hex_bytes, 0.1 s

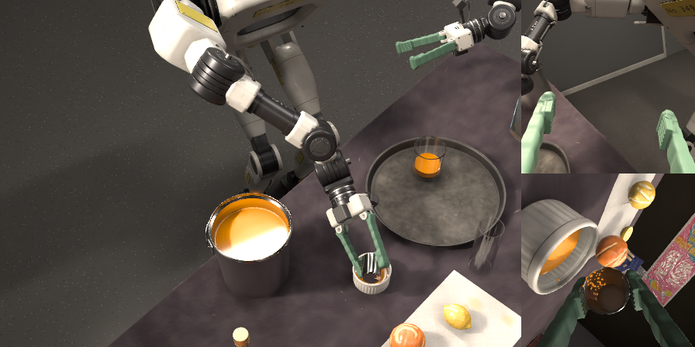R 153 1490 913, 32 35 -88, 73 -69 -1, 42. L 290 1381 1484, -96 19 -22, -12 43 89, 124. Camera 1585, -5 78 63, 100 7 0

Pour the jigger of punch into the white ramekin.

7F08147F783780E85AB6A800800800800800800000
